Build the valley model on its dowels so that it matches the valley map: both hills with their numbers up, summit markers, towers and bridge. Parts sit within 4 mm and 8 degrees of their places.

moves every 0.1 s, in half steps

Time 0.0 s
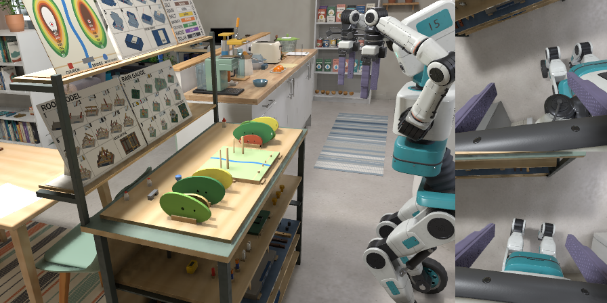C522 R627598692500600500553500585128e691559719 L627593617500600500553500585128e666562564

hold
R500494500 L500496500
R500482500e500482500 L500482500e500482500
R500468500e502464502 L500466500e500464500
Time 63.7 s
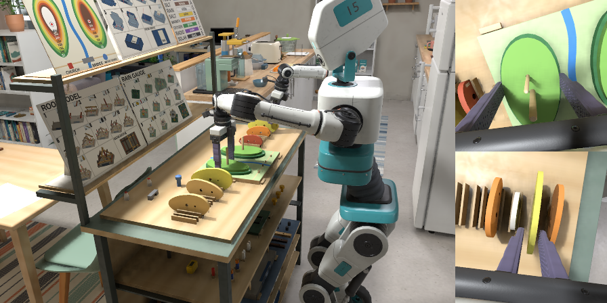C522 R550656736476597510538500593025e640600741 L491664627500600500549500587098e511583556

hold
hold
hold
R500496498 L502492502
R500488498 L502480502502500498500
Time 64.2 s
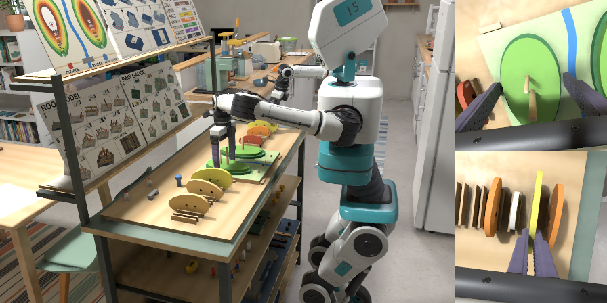C522 R550656737476597510538500593009e640600741 L491664627500600500549500587114e511583556

R498472500498500502500 L505462507507498497500e506478489
R498454500493500503500 L510442512513496494500
R497438493489500506500 L517424519522496492500
R493432482484500509500 L520414526527494487500
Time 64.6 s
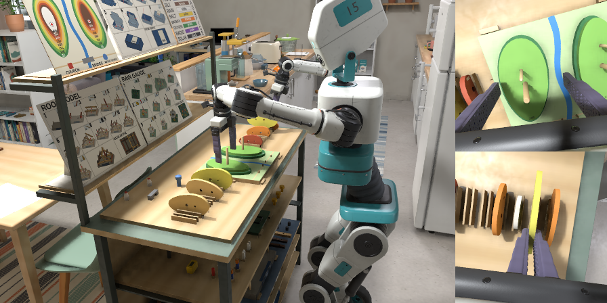C522 R550647736474596505538505592009e640599741 L494651630504599510547489588114e512579551

R486438463480500511500 L523410531531492485500
R476456441477500512500 L525412533531490483500
R469470421475500514500 L525414531529492483500
R466480408475500514500 L521420530529492485500e505492472
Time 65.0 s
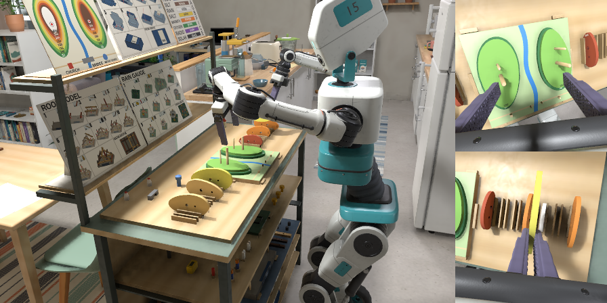C522 R545636723465593489537524590009e639598741 L499631637514593534538464585114e513577543

R462486404474500512500 L516436523524494488500
R462488404474500512500 L512458514516498493500
R462488404474500512500 L506478509509498496500
R463486402473500513500e484486499 L503492505
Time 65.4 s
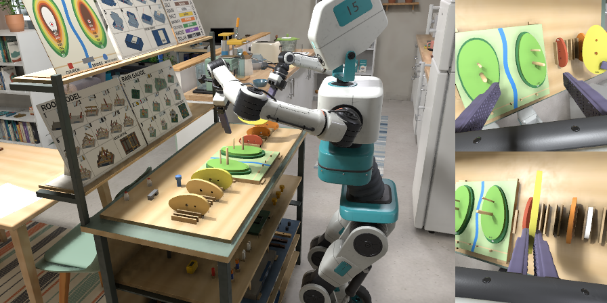C522 R537633702458586472534544583009e635596741 L502621640518587546533450580114e513576539

R463486402471500513500e482488501
R462484404472500511500e473490501
R462488404474500512500
R462488404474498512500
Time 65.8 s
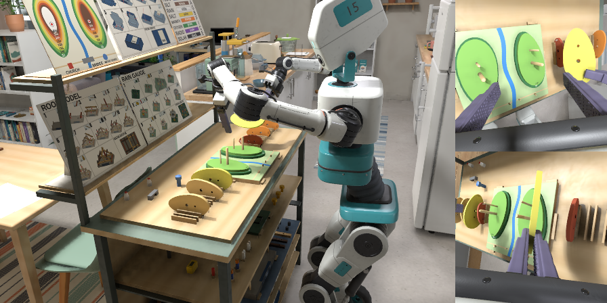C522 R528630680451575455530563572009e629593742 L502621641518587546532450580114e513577539

R462486404472498511500
R462486404472498511500
R462486404474498510500e448488497
R464486406474498510500e444488494
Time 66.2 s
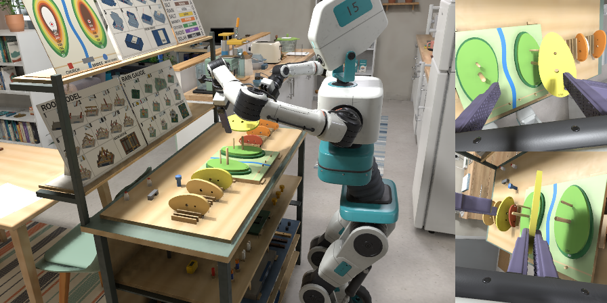C522 R520627658447560440524578558009e618591741 L502621641518587546533450580114e513577539

R468488419478500510500e450490493
R474492439482500507500
R485494461487498504500
R493498482
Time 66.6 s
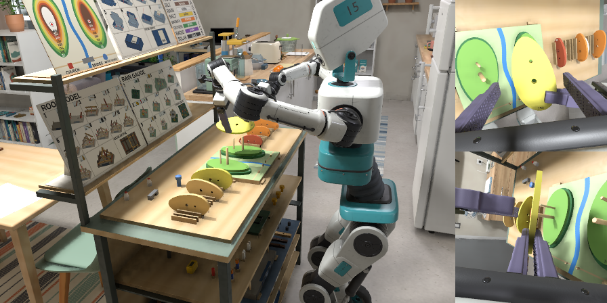C522 R515625644445549432519586547009e608590740 L502621640518587546533450580114e513576539

R497498495
R498500500500500502500
hold
hold
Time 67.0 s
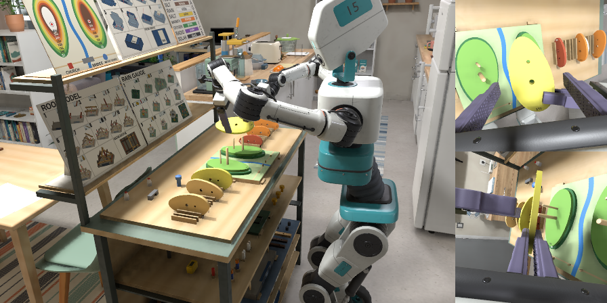C522 R514625643445548432519587546009e607590740 L502621640518587546533450580114e513576539

hold
L508508503499494496500
L513516506497488493500
L516524511497488493500
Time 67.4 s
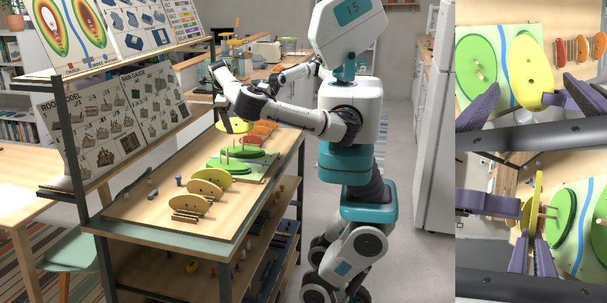C522 R514625644445548432519587546009e608590740 L503623641519587546527450582114e513577539

L516528513497490495500
L510524510
L505514507
L501506504
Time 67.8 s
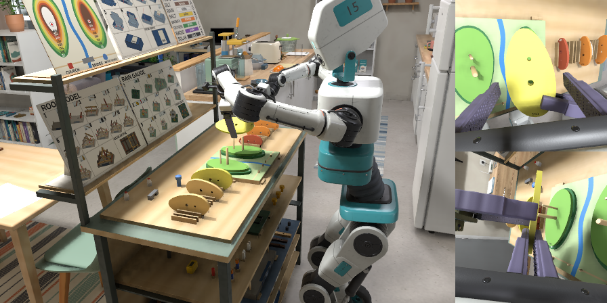C522 R514625644445548432519587546009e608590740 L506627643518587546523451584114e513578541

L500502502
hold
L500500500500500498460
L500500500500500498460
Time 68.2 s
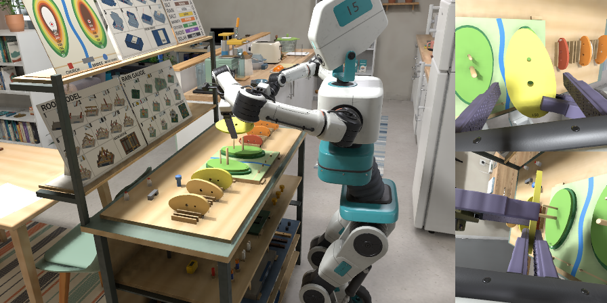C522 R514625644445548432519587546009e608590740 L506628644519587546522451584114e512578541

L500500500500500500460
hold
L500500500500500500460
L500500500500500500460
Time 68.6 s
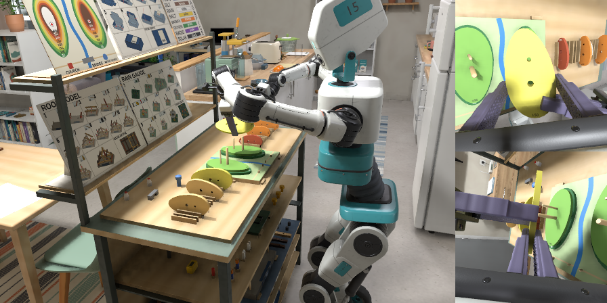C522 R514625644445548432519587546009e608590740 L506628644519587546523451584085e512578541

R500500498500500500517 L500500500500500500490
L500500500500500500490
L500500500500500500490
hold
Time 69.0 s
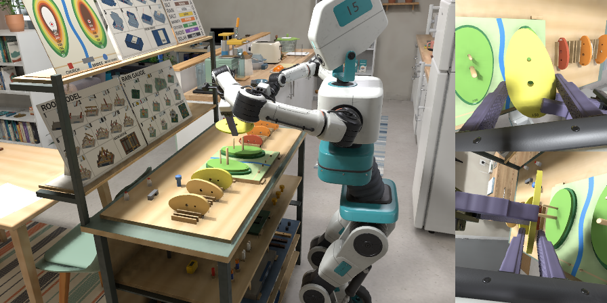C522 R514625643445548432519587546026e607590740 L506628644519587546523451584085e512578541

R500500500
hold
R502498502
R508494510
R517488521
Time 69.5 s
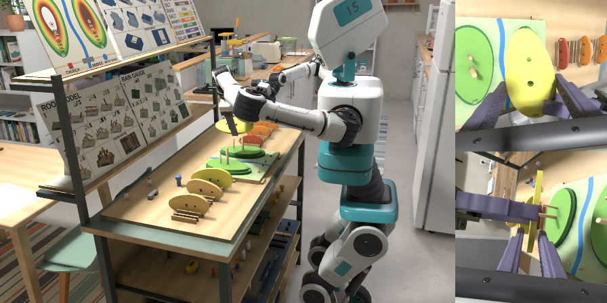C522 R516624645445548432519587546026e611591740 L506628644519587546523451584085e512578541

R525482543505500497500 L503502507495500503500
R531482565507498493500 L505508515489500504500
R530488583512494488500 L510518526482500507500
R528500592519490483500 L512526537476500512500
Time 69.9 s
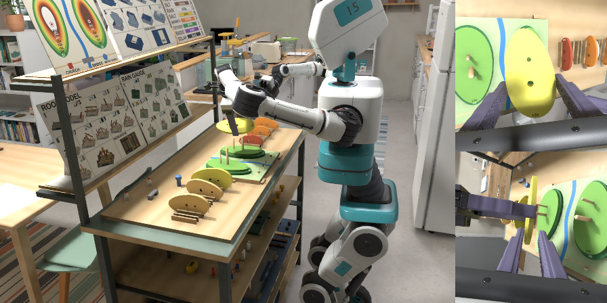C522 R521621658448555434522583551026e619593742 L507630647517591539524458588085e513576548

R525504598522490480500e516492499 L513530543469500515500e520466603
R522508602522490480500e506488499 L514532545467502514500
R522510604524488478500e492488499 L516534548467502514500
R520510603524488478500e482484497 L514534545469500515500
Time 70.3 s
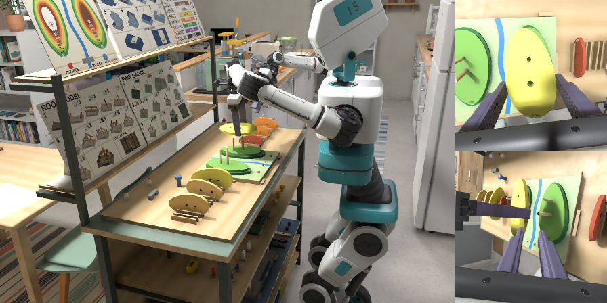C522 R527622680463572441529569566026e621591742 L510637657507599514528484595085e518571573

R519510597524490478500e478482496 L510532536476500512500
R518508591524492480500e476484496 L508526524484500509500
R514508572519492483500e476488496 L506520513491500504500
R509506550512494488500e482490497 L501512506
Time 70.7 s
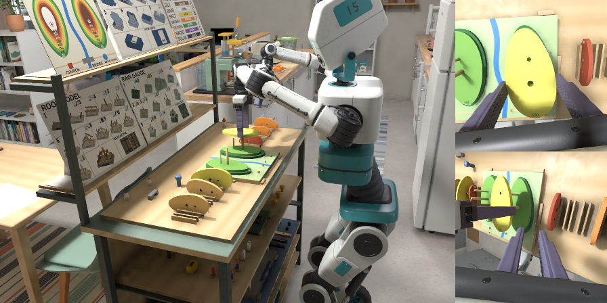C522 R531624701479585452532553579026e616588741 L512644663500600500529500596085e525574590

R505504527507498493500e494488497
Re500492498
R500500502502500500500
hold
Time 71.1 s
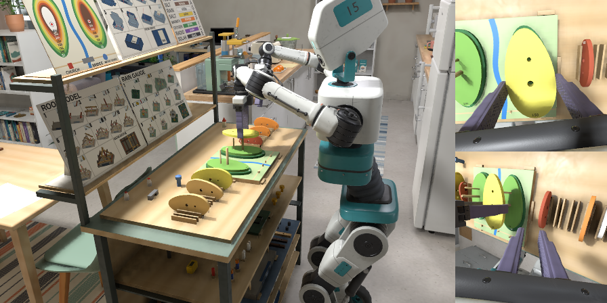C522 R531624703481586453533550580026e616587740 L512644663500600500529500596085e525574589

L500500500
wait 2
L502502500
L502506500500500502500
L500510498
L500516500
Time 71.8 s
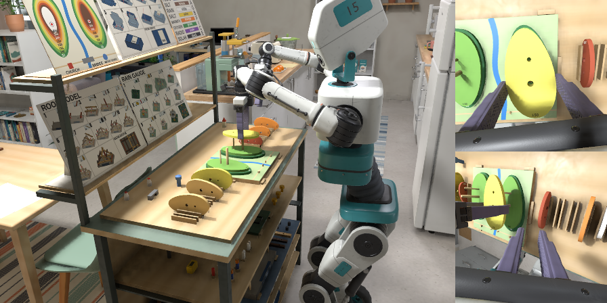C522 R531624703481586454533550580026e616587740 L512645663500600500529500596085e525574589

L500520500
L500522500
L500530500
L500540500
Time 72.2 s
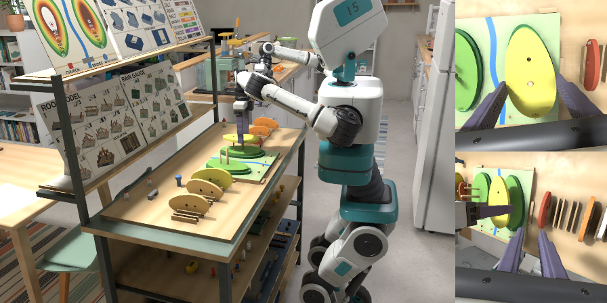C522 R531624703481586454533550580026e616587740 L512651663500600500529500596085e524576589

L500550500
L500550500
L500536500
L500518500500500500516
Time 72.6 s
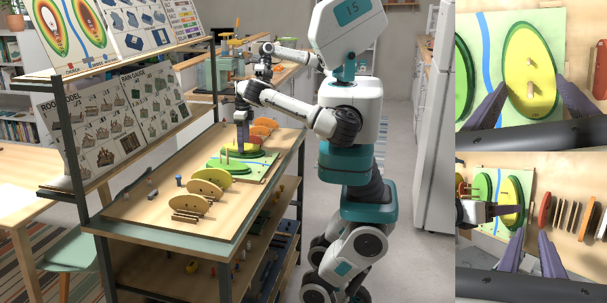C522 R531624703481586454533550580026e616587740 L512661663500600500529500596085e522581590

L500506498
hold
L500502500
L500498500
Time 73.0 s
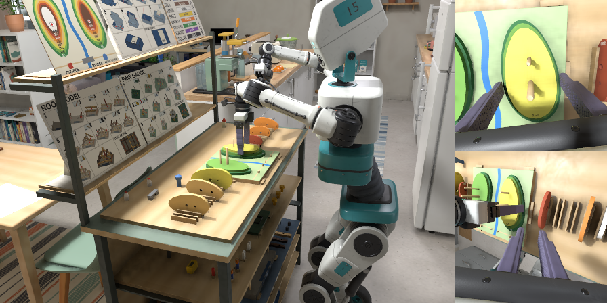C522 R531624703481586454533550580026e616587740 L512662663500600499529501596101e522582590

L500488500
R498500498 L500472498
R494498487 L496454487502502502500
R487498471 L492440474501504504500
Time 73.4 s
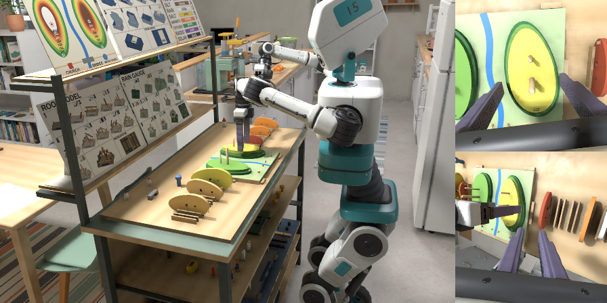C522 R531624702481586453533550580026e616587740 L512656662499600500529500596101e522578588

R475496447 L488434451503502507500
R466496429500500500540 L483436434503502507500e491444425
R458494415500500500540 L480440421503502507500
R456494407500500500540 L481448413501504506500
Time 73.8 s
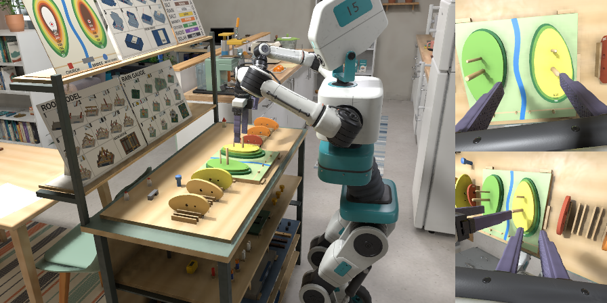C522 R524623687481587454533550580039e606583738 L508642648493600503531500595101e520567572

R454494404500500500540 L480462409501504506500
R454494406500500500540e437472468 L477476404503502509500
R453494408500500502536e437472464 L475488402503502509500
R456492407e438476460 L475496400501502506460
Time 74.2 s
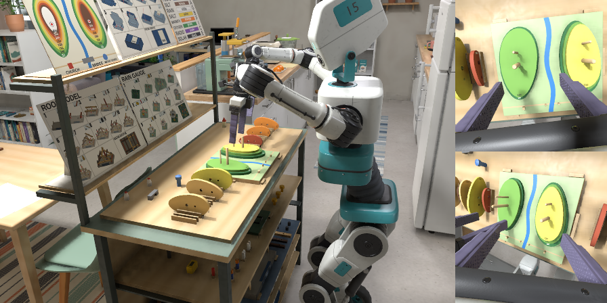C522 R513622666482587454533549581115e591577731 L503635627486599506533499594101e519562549

R459494413e440480459 L476502398501502506460
R463494424e450484461 L476506398501504508460
R473496446e463490469 L475512400501504508460
R485498469e479492480 L477518402501502506460
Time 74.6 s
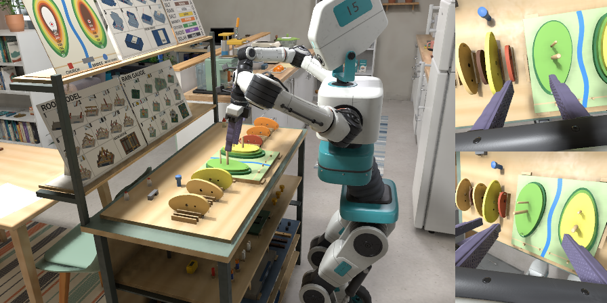C522 R506621649482587454533549581115e580574722 L498637604481598508536499593061e522565525

R492498486 L477522411501502506463
L480524421501502506500
R500500500 L484524444499502504500e521522451
L488520467497500504500
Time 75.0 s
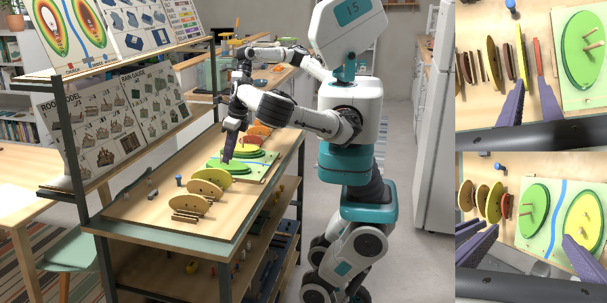C522 R505621647481587454532550580115e579573721 L493643586476597510538500593024e528573507

L492512486498500502500
L499508496
hold
L500500500
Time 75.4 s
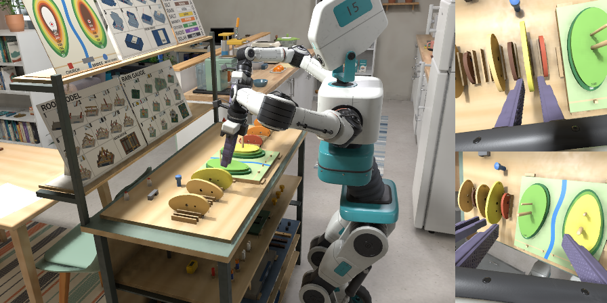C522 R505621647481587454532550580115e579573721 L492644585476597509538501593024e528574507

hold
hold
L498508500
L494516499
L492528501502498500500
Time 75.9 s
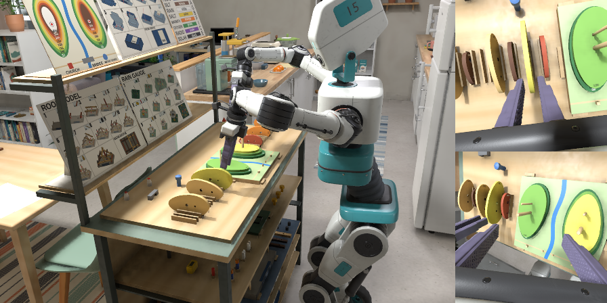C522 R505621647481587454532550580115e579573721 L492646585476597509538500593024e528574507

L489538502
L489542502500500500500
L489538504
L493528503
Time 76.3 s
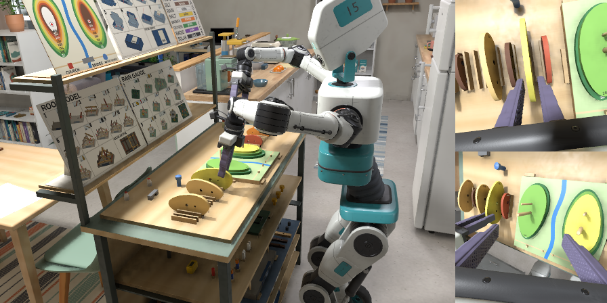C522 R505621648481587454533550580115e579573721 L489655586476597510537500593024e526578508

L498516502
hold
hold
L500500500500500500476
hold
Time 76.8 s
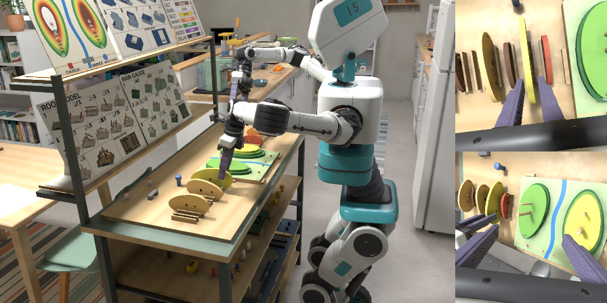C522 R505621647481587454532550580115e579573721 L489656586476597510537500593024e525578508

hold
hold
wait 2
L500498502
L500492502
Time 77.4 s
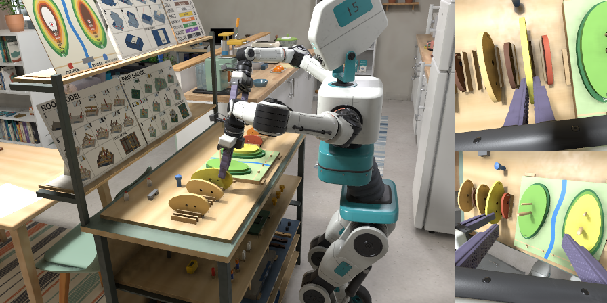C522 R505621647481587454532550580115e579573721 L489656586476597509537500593009e525578508

L500482502
R502500502498498500500 L500464500506500499500
L500448500513500498500e523490474
L502434502521500494500
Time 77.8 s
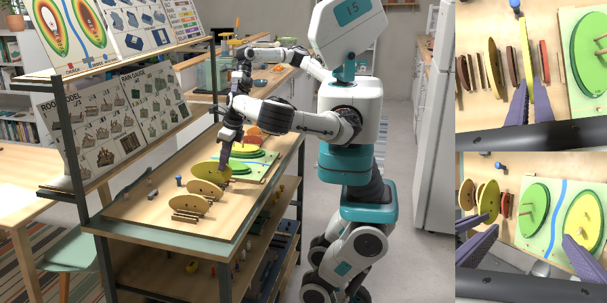C522 R505621648482586453532551580115e579574721 L489647586477596516537494593009e528577506

L501424504526498492500
L507430518530498491500
L514444533534500490500
L523462553535500488500
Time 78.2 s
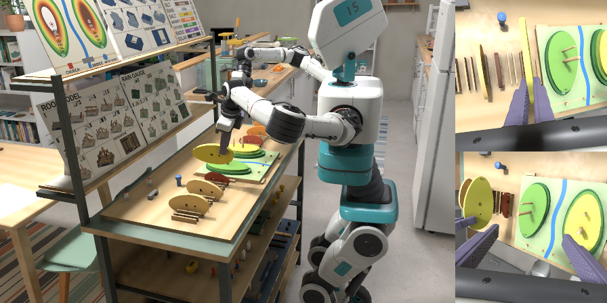C522 R505621648482586453532551580115e579574721 L492633592484591538535469588009e533579498

L530478568535500488500
L535486577535500486500e496510499
L536488580535500486500e493508505
L536488582535500486500e491510506
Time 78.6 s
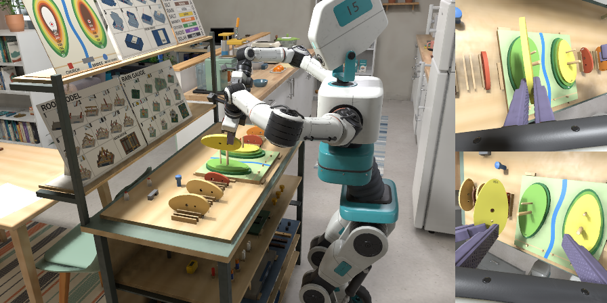C522 R505621648482586453532550580115e579574721 L499629609493579561530444577009e532582498

L536488582535502486500
L538490582535502486500
L536490580535502486500
L535490575531502485500
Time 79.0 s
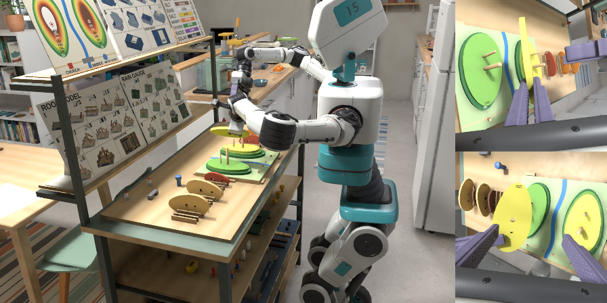C522 R505621648482586453532550580115e579574721 L507627627502561579524423559009e528586501

L530490568529502485500
L523494553522502490500e483512517
L516496533515502495500
L509498516
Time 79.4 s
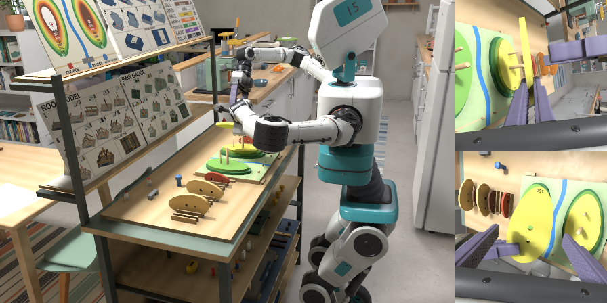C522 R505621648482586453532550580115e579574721 L512626637507549587519414547009e524589505

L503500505502500498500
hold
hold
R503506492501506496500
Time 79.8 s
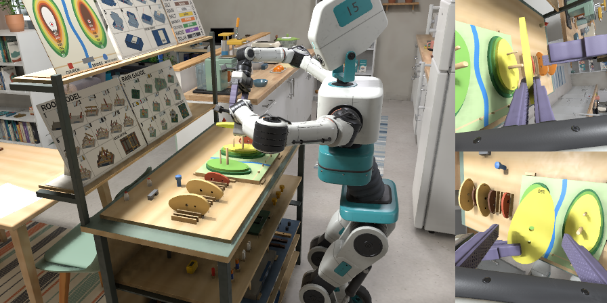C522 R505621648482586453533550580115e579574721 L512626637507548587518413546009e524589505

R506516487499512494500
R507524481499512494500
R504528480499510496500
R501524484498506498500
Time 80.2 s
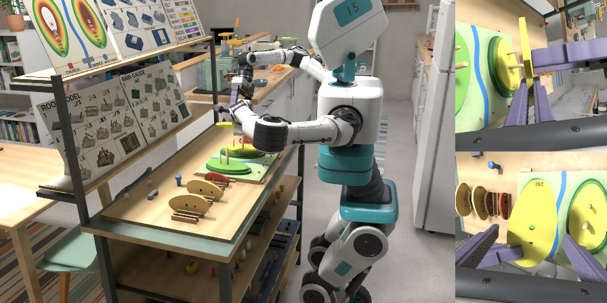C522 R506626643481587454541549577115e578574720 L512626637507548587518413547009e524589505

R499516492498502498460
R498508498500500500460
R498502500500500500460
hold
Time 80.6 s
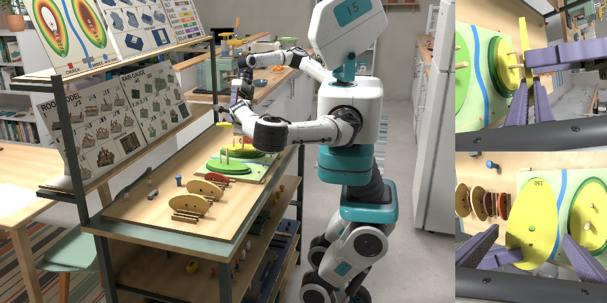C522 R506628643482587454542549576115e577575720 L512626637507548587519413547009e524589505

hold
hold
hold
R500500500500500500460
